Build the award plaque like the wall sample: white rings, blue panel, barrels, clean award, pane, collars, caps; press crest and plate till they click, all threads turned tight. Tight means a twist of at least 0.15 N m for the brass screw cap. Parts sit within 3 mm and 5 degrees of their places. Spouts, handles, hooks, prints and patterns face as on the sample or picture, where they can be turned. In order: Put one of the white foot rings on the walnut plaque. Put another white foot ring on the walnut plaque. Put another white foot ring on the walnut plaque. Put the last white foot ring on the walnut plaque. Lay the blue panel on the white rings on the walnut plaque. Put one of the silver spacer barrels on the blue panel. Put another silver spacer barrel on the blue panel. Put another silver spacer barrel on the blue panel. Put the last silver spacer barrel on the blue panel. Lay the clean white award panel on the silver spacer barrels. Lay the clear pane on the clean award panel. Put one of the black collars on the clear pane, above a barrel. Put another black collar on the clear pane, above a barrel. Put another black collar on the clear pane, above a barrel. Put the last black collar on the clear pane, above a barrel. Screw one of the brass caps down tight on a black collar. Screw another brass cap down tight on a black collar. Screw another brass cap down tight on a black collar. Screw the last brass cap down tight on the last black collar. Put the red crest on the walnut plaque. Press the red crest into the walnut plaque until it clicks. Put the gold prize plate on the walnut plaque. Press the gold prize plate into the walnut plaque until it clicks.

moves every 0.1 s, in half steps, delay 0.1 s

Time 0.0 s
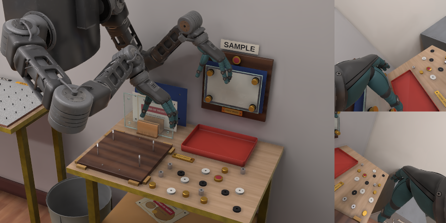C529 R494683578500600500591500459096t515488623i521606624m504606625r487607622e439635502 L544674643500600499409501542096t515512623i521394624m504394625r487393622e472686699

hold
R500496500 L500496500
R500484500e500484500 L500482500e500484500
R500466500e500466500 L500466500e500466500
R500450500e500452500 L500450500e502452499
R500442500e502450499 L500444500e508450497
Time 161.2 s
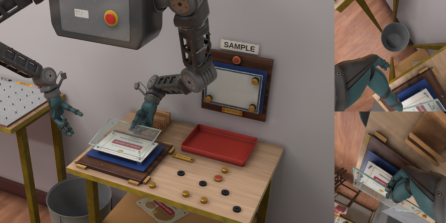C529 R468729639457502410503600500000t515540624i524552625m505552625r490543556e529659613 L410730650579549463545413479096t515512623i524394624m506394625r490459566e332621621

hold
hold
hold
Ri494481490
hold
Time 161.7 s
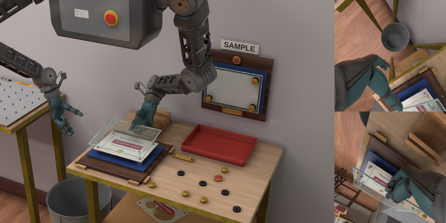C529 R468729639457502410503600500000t515540624i524552625m505552625r490543556e529659613 L410730650579549463545413479096t515512623i524394624m506394625r490459566e332621621

hold
hold
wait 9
R501504502
R501510502
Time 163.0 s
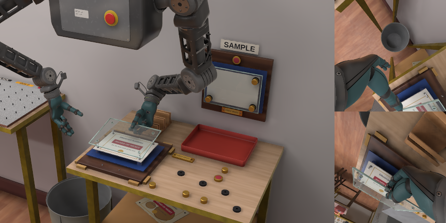C529 R468729639457502410503600500000t515539624i525552625m505552625r490543556e529659613 L410730650579549463545413479096t515512623i524394624m506394625r490459566e332621621

R501512502
R500510500500500500500
R500508500504500499500
R499506498506498498500
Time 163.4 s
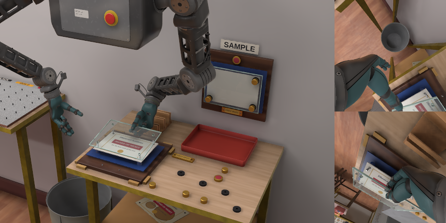C529 R468731639456502410503600501000t515539624i525552625m505552625r490543556e528659614 L410730650579549463545413479096t515512623i524394624m506394625r490459566e332621621

hold
R500500500500500500500
hold
hold
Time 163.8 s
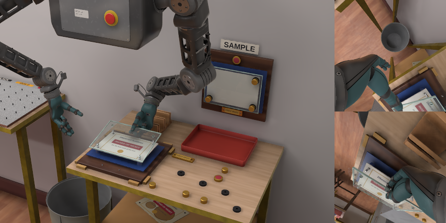C529 R468732639457505410504600504000t515539624i525552625m505552625r490543556e528659613 L410730650579549463545413479096t515512623i524394624m506394625r490459566e332621621

hold
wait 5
R498500501505500496500
R500500503512500493500
R501500502520500490500
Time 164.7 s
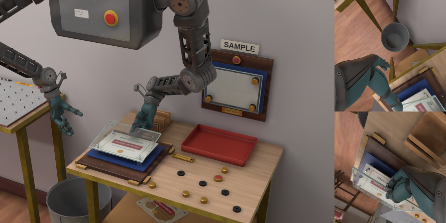C529 R468732639457507410505600506000t515539624i525552625m505552625r490543556e528659613 L410730650579549463545413479096t515512623i524394624m506394625r490459566e332621621

R501500502524500489500
R501500502526500488500t506539477i494480490
R500500503527500487500t504531485i495485493m500486493
R498498501527498487500t501511497i499494498m500495498
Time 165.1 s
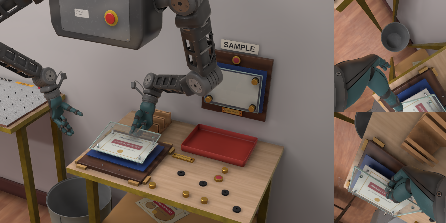C529 R468733639458526413513597522000t515540624i524552625m505553625r490543556e533660608 L410730650579549463545413479096t515512623i524394624m506394625r490459566e332621621

R499498498527498487500t501499500i501501500m501501500
R498498497527500487500t501497500i501503500m503503500
R498498494526500488500t500500499i500499499m501499499
R498498494526500488500t500498500i500500499m500500499
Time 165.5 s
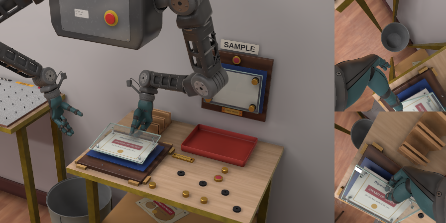C529 R468733639462546420522589541003t515538624i525555626m505556626r490543556e537660603 L410730650579549463545413479096t515512623i524394624m506394625r490459566e332621621

R498498494526498488500t500493500i500506499m500506499r500499502e518498484
R496500495526500488500t500492500i500508499m501508499r500499505
R497500500521500489500t500495500i498508500m501508499r500497506
R501502504514500492500t500499500i498505500m501504499r500498506
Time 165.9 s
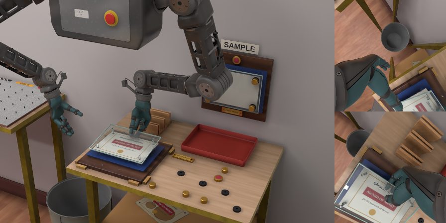C529 R467734639467563429528578556016t515531624i526562625m506562625r490542559e541660599 L410730650579549463545413479096t515512623i524394624m506394625r490459566e332621621

R504502509t500498500i497505500m501505499r500499505
R508504514i498504500m500501500
R507506512r500500502
R507508512i500501500m500499501
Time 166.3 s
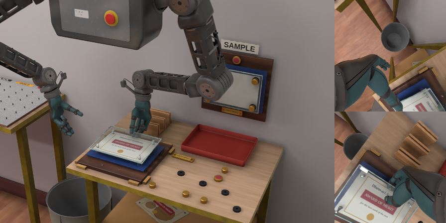C529 R468735640469566432530575559023t515529624i522567625m506567625r490540565e541660598 L410730650579549463545413479096t515512623i524394624m506394625r490459566e332621621

R506512511i500502501m500499501
R504514509i500502501
R504516505
R502516503i501507503
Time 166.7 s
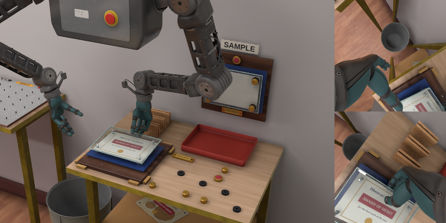C529 R469737642469566432530575559017t515529624i521561623m506562624r490540566e541659600 L410730650579549463545413479096t515512623i524394624m506394625r490459566e332621621

R504518505i501510503m501505502
R505516506i502513504m501508503
R506512508i503517504m501506502
R509508511i504522506m500501500
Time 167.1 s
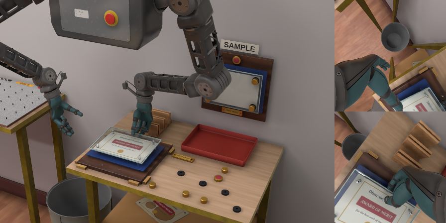C529 R469739643469566432530575559016t515529624i521553621m507567626r490540566e540660601 L410730650579549463545413479096t515512623i524394624m506394625r490459566e332621621

R509506516i505525506m500499499
Ri502508501
Ri500499500m500499500
Ri499493499
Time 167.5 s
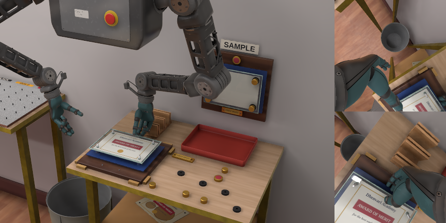C529 R471739645469566432530575559026t515529624i525573627m507566625r490540566e540660602 L410730650579549463545413479096t515512623i524394624m506394625r490459566e332621621

Ri499494499
Ri499494499
hold
hold
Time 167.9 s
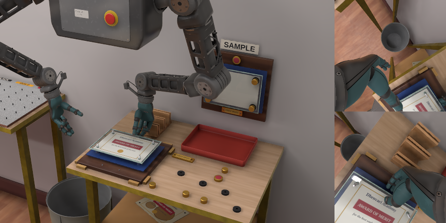C529 R470739645469566432530575559022t515529624i524566626m507566626r490540566e540660602 L410730650579549463545413479096t515512623i524394624m506394625r490459566e332621621

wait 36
R504488505
R504474509
R507454515
R507444515
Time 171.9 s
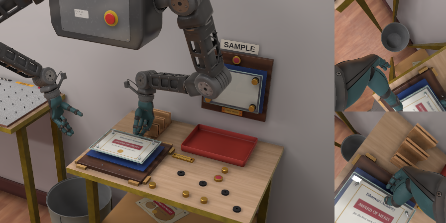C529 R471737646469566432530575559022t515529624i524565626m507566626r490540566e541659602 L410730650579549463545413479096t515512623i524394624m506394625r490459566e332621621

R506446511e520490507
R502460503
R502478499500500500500
R499492498
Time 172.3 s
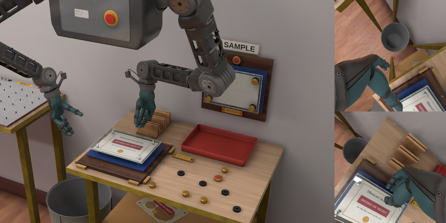C529 R472727648469566432530575559022t515529624i524565626m507566626r490540566e544658603 L410730650579549463545413479096t515512623i524394624m506394625r490459566e332621621

hold
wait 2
Rt500499500i500502500
Rt500491502i499511502m499494496
Rt500478502i497525502m498481479
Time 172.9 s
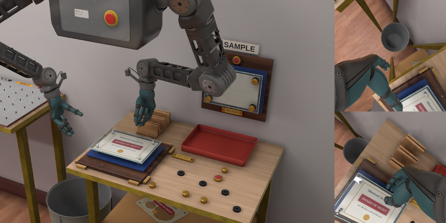C529 R472726648469566432530575559022t515528624i524565626m507566626r490540566e544658603 L410730650579549463545413479096t515512623i524394624m506394625r490459566e332621621

Rt500467500i494533499m499479462
Rt500469497i493528496m502488459
Rm501499474
Rm500500488
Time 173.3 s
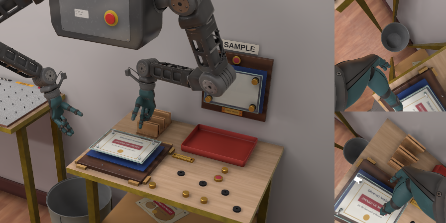C529 R472726648469566432530575559060t515496625i518600626m506543587r490540566e544658603 L410730650579549463545413479096t515512623i524394624m506394625r490459566e332621621

Rm500499495
hold
Rm500500499
hold
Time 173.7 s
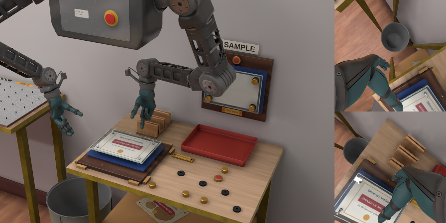C529 R472726648469566432530575559072t515488623i516606624m506544574r490540566e544658603 L410730650579549463545413479096t515512623i524394624m506394625r490459566e332621621

R502500499t500512502i499494502
R509500488503502498500t500516500i499489502
R522498473509506496500t500515497i499488501
R541498448517512489500t500511492i500489497
R558498431523516487500t501512484i500491491
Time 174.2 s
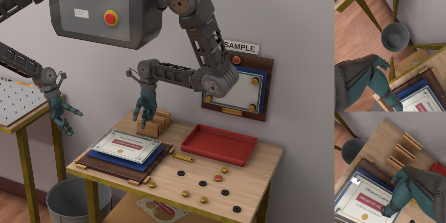C529 R475726645468570436533572561048t515505622i515593626m506544574r490540566e546657600 L410730651579549463545413479096t515512623i524394624m506394625r490459566e332621621

R564498419526518485500t501509486i501487482
R565498417525518483500t501510491i501489486
R565496417525518481500t500504497i501491492e555454410
R565498417525520481500t500504499i500497498e551448416
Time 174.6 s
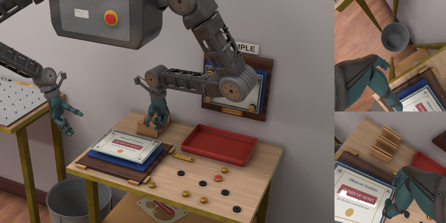C529 R487726630470583453548556568027t516518607i516577609m506544574r490540566e558652581 L410730650579549463544413479096t515512623i524394624m506394625r490459566e332621621

R565502417525520481500t500500499i500499499
R562510420525518481500t501504499i501496499m500500499r500500499
R556522425524518479500t500501500i500499500m500499500r500500501
R553536432523518477500t500504499i501494498m500500499r500500499
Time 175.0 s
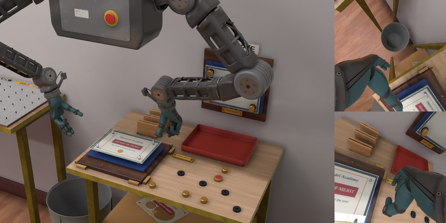C529 R501727615476593473563536568022t517521606i517572607m506544574r490540565e567641565 L410730650579549463544413479096t515512623i524394624m506394625r490459566e332621621

R549554435520520477500t500498500i500500501m500500501r500500501
R545566440520518477500t500499501i500502501
R540570444522518476500e473514481
R537566449520516477500
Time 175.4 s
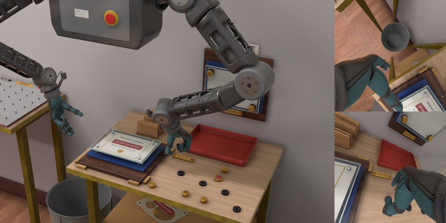C529 R511738603489599489576515563022t516521606i517572608m506544575r490540566e566638556 L410730650579549463545413479096t515512623i524394624m506394625r490459566e332621621

R529550463515514483500
R519534475509510488500
R510516490
hold
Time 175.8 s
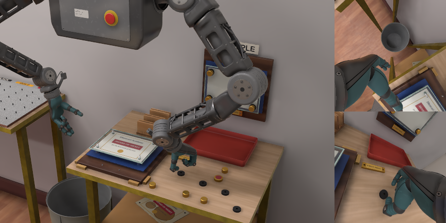C529 R517748596499600499582501557022t516521607i517573608m506544575r490540566e560641554 L410730650579549463545413479096t515512623i524394624m506394625r490459566e332621621

R500500500500500500500
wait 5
R498512504
R496524505
R496530508
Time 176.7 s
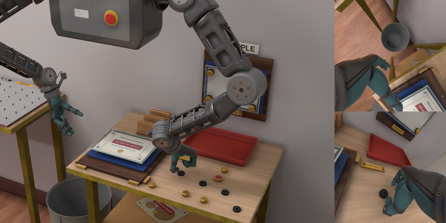C529 R516749596499600500582501557022t516521607i517573608m506544575r490540566e559642554 L410730650579549463545413479096t515512623i524394624m506394625r490459566e332621621

R496530505t501505500i500495500
R500524503
R500518500i501495500
R500510500i500495500
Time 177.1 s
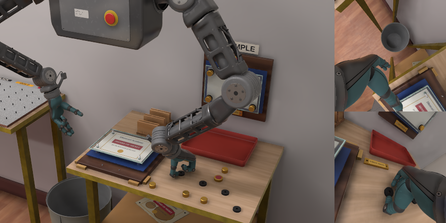C529 R516755597499600500582501557017t517524607i517570608m506544575r490540566e556645555 L410730650579549463545413479096t515512623i524394624m506394625r490459566e332621621

Rt500501499i500495500
Rt500502500i500496501
Rt500499500i500500501
Rt500501500i500499500m500500499r500500499
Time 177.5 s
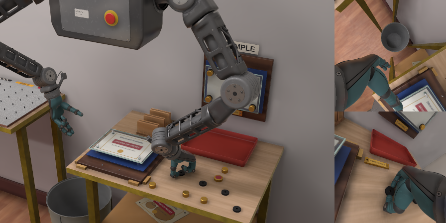C529 R516755598500600500582500557014t517525606i518565607m506543574r490540566e556646555 L410730650579549463545413479096t515512623i524394624m506394625r490459566e332621621

Rt500504499i500497499m500500497r500500497
Rt501506498i501495498
R499498498m500500497r500500497
R499490498t501505499i501494499m500500497r500500497
R490478507500496500500t500504499m500500497r500500497
R476464518500490500500t499502499i500496499m500500497r500500497
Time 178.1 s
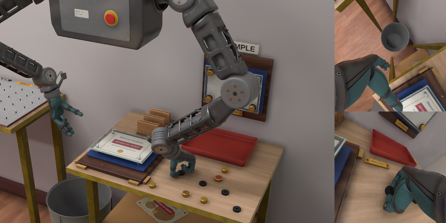C529 R516755597499600500582501557012t518527606i518565607m506544570r490540562e556645555 L410730650579549463545413479096t515512623i524394624m506394625r490459566e332621621

R457450533500482500500t499501499i500497499m500500497e509500508
R441438545500476500500t500503499i501497499r500501499e508502514
R434430555500474500500r500502499e502506516
R430430556500472500500e495510516
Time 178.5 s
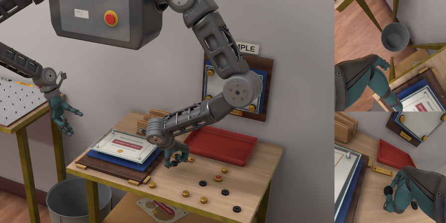C529 R508745603499600500576501565011t517527607i518564607m506544567r490540559e558645556 L410730650579549463545413479096t515512623i524394624m506394625r490459566e332621621

R425440560500470500500e487520523
R420454564500470500500e476530531
R414472568501472502500e462538539
R409488569501472502500e454542545
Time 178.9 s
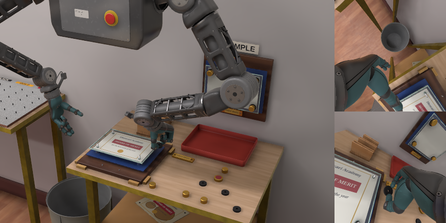C529 R494733615500600499561501579011t518528607i518564608m506544566r490542559e555649561 L410730650579549463544413479096t515512623i524394624m506394625r490459566e332621621

R408498570500472500500e448542550
R409500572500472500500e446540554
R409500572500472500500e445534557
R411500571501472502500e445530560
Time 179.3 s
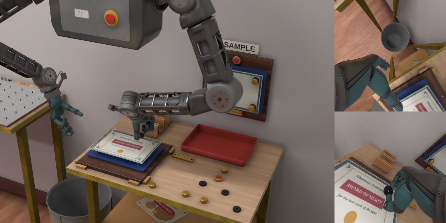C529 R475732629500600499545501589011t518528607i518564608m506544566r490542559e545657570 L410730650579549463545413479096t515512623i524394624m506394625r490459566e332621621

R409500569501472502500e445524563
R414500568500472500500i500496499e445520563
R424498558500476500500e451514555
R444498543498482501500
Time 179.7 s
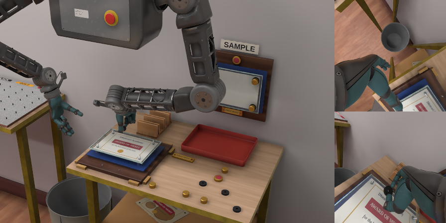C529 R457732643500600500526500596011t518528607i518564608m506544566r490542559e533662583 L410730650579549463545413479096t515512623i524394624m506394625r490459566e332621621

R470500523t499502498
R489502509501496502500
hold
Rr500500501
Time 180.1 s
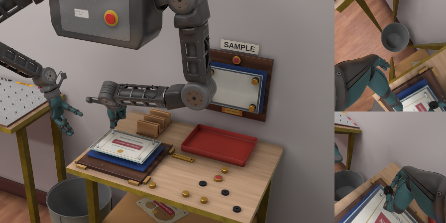C529 R449732649500600500518501598011t518528607i518564608m506544566r490542559e528664588 L410730650579549463545413479096t515512623i524394624m506394625r490459566e332621621

hold
hold
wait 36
R500500500497500500500
R498504501492500496500
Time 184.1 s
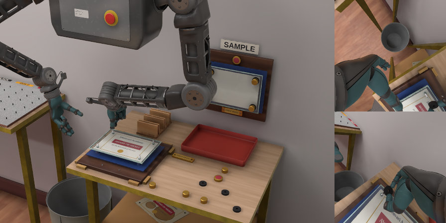C529 R449732648499600500518500598011t517528607i518564608m506544566r490542559e528664588 L410730650579549463545413479096t515512623i524394624m506394625r490459566e332621621

R495510504487500490500
R494518505483500488500
R495520504484500489500
R498518501490500493500
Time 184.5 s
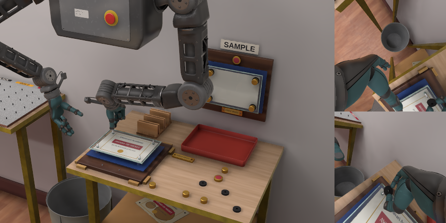C529 R449734649505600492518507598011t517528607i518564608m506544566r490542559e524664590 L410730650579549463545413479096t515512623i524394624m506394625r490459566e332621621

R500516500
R499518498499500498500
R500520500
R500520500
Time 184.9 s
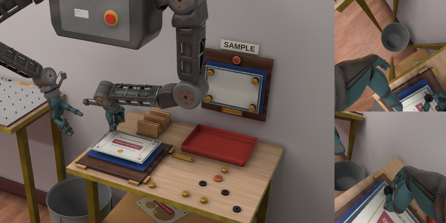C529 R449737649508599488518511598011t517528607i518564608m506544566r490542559e521664591 L410730650579549463545413479096t515512623i524394624m506394625r490459566e332621621

R500516500
hold
hold
hold
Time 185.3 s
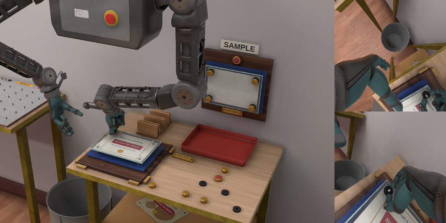C529 R449740649508599488518511598011t517528607i518564608m506544566r490542559e520664592 L410730650579549463545413479096t515512623i524394624m506394625r490459566e332621621

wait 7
Rt499501499i501496498
Ri500498499
Rt500499500i500501500
Rt500497500i500503500
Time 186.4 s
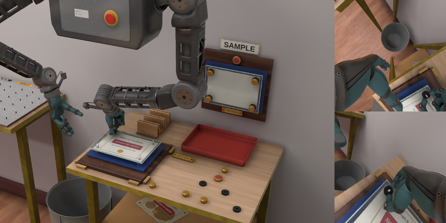C529 R449740649508599488518511598011t517528607i518564608m506544566r490542559e520664592 L410730650579549463545413479096t515512623i524394624m506394625r490459566e332621621

Rt500494501i500505500
Rt499495500i499507500m500500503r500499502
Ri499505500m500500505r500499504
Rm500500506r500499505
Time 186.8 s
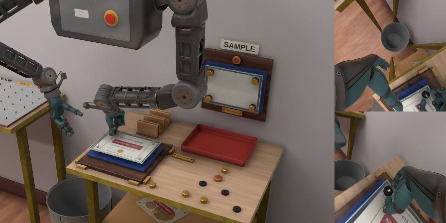C529 R449740649508599488518511598020t517522607i517571608m506543568r490541561e520664592 L410730650579549463545413479096t515512623i524394624m506394625r490459566e332621621

Rr500499504
Rm500500503
R500498500
R500492500r500500501
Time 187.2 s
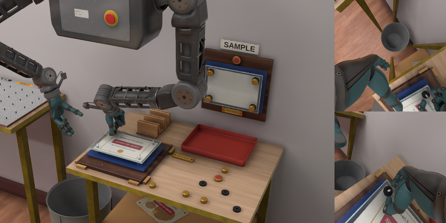C529 R449740649508599488518511598021t516522607i517572608m506543574r490540565e520664592 L410730650579549463545413479096t515512623i524394624m506394625r490459566e332621621

R502484499t500499500i500501500
R519480485500504500500
R543482467501508502500e548496474
R568488448501512502500
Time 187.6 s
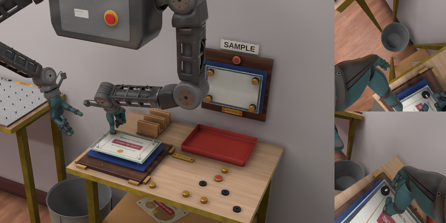C529 R451737647508599488520511597022t516521607i517573608m506543574r490540566e522664590 L410730651579549463545413479096t515512623i524394624m506394625r490459566e332621621

R584492438503512500500
R591494431503514500500
R592496430504514502500e581470441
R591496431504516502500e579464445
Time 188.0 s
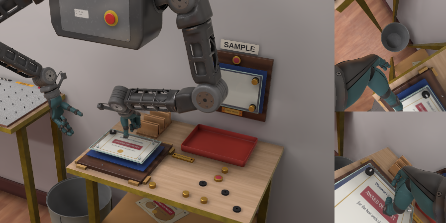C529 R467735635505599489528509595022t516521607i517573608m506543574r490540566e536661580 L410730650579549463545413479096t515512623i524394624m506394625r490459566e332621621

R589496432503514500500e574460446
R588496430503514500500e569456445
R591498431503514500500e567450449
R591500431503516500500e564446451
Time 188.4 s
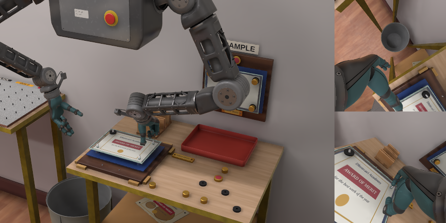C529 R485734621503600491538507592022t516521607i517573608m506543574r490540566e551654569 L410730650579549463545413479096t515512623i524394624m506394625r490459566e332621621

R591502431503516500500e559442455
R589502432503514500500e557440459
R591500431503514500500e553436464
R591500431503514500500e550436467
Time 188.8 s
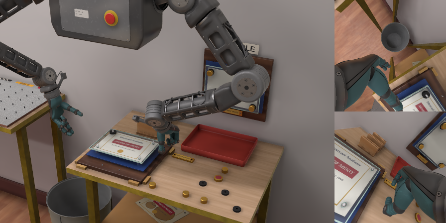C529 R503735608502600493547506588022t516521607i517573608m506543574r490540566e564642560 L410730650579549463544413479096t515512623i524394624m506394625r490459566e332621621

R589500429503514500500e545434470
R589506432503514500500e537440476
R589512432503516500500e531444481
R587522433503516500500e525456486
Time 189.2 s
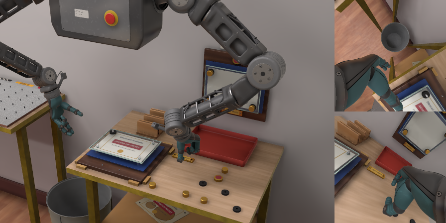C529 R521735594501600494556504583022t516521607i517573608m506543574r490540566e573629554 L410730650579549463545413479096t515512623i524394624m506394625r490459566e332621621

R587528433504514499500
R586534434504514499500
R585534433503514500500
R583534437503516500500
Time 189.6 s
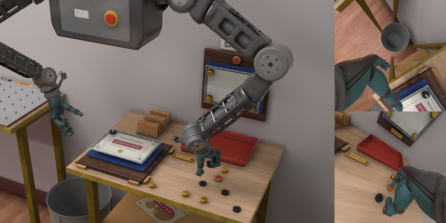C529 R539741581500600497564502577022t516521607i517573608m506543574r490540566e577621551 L410730650579549463545413479096t515512623i524394624m506394625r490459566e332621621

R581532438503514500500
R565528450503512500500
R544518466
R522510483500504500500
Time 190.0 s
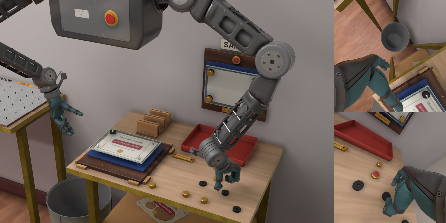C529 R554747570499600499571501571022t516521607i517573608m506543574r490540566e577619550 L410730650579549463545413479096t515512623i524394624m506394625r490459566e332621621

hold
hold
hold
hold
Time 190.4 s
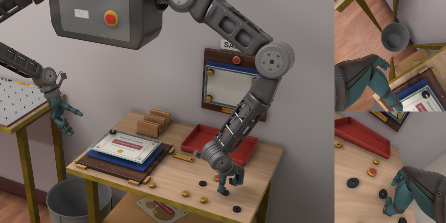C529 R555748568499600499571501570022t516521607i517573608m506543574r490540566e577619550 L410730650579549463545413479096t515512623i524394624m506394625r490459566e332621621

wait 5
R497512502
R494524505502500499500
R492532506
R495532504t501505500i501495500
